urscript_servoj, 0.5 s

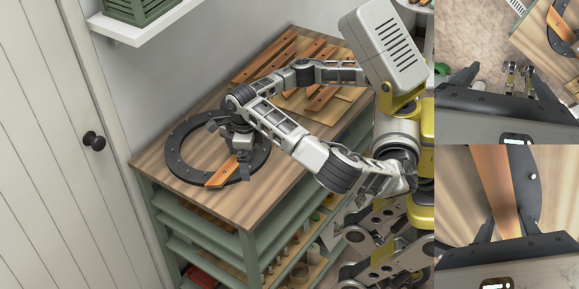R joints 86 9 -81 62 -98 96 -14, 538 -35 38, 0 0 -100, -92 40 0, 55. L joints 149 39 -126 85 -49 102 -145, 421 250 303, 0 0 -100, 0 -100 0, 110. Torso joints 326. Base. Camera 118 1263 1349, 26 -69 -68, -96 -23 -14
servoj([1.4993, 0.1561, -1.4112, 1.0800, -1.7045, 1.6706, -0.2502]) # right
rq_move(127) # right
servoj([2.6050, 0.6848, -2.2000, 1.4758, -0.8482, 1.7730, -2.5289]) # left
rq_move(0) # left
set_torso([0.326])
set_base([0.000, 0.000, 0.0000])

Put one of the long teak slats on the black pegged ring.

servoj([1.5418, 0.3576, -1.3628, 1.3630, -1.6398, 1.7610, -0.1661]) # right
servoj([2.6052, 0.6840, -2.1997, 1.4756, -0.8478, 1.7732, -2.5284]) # left
set_base([0.000, 0.000, -0.0004])
